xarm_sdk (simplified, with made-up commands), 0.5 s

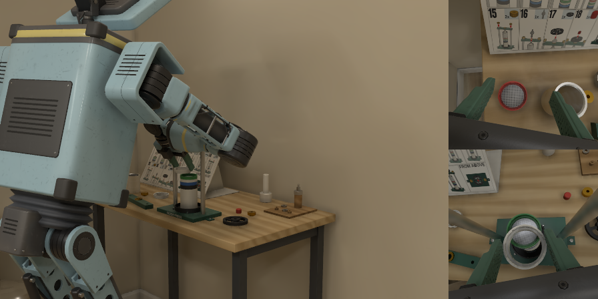R 425 -70 175, 61 -3 -79, -5 -100 -1, 58. L 627 381 103, 51 -34 -79, -54 -84 0, 78. Base. Camera -1219 -1277 570, 83 53 -16, 54 -84 0
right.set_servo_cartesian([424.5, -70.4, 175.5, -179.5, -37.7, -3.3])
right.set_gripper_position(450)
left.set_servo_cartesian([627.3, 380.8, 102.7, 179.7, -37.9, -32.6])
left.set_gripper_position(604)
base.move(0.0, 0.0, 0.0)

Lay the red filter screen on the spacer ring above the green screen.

right.set_servo_cartesian([424.6, -70.6, 175.5, -179.5, -37.7, -3.4])
right.set_gripper_position(373)
left.set_servo_cartesian([638.7, 384.5, 66.9, 180.2, -37.8, -35.2])
base.move(0.1, 0.0, 0.0)
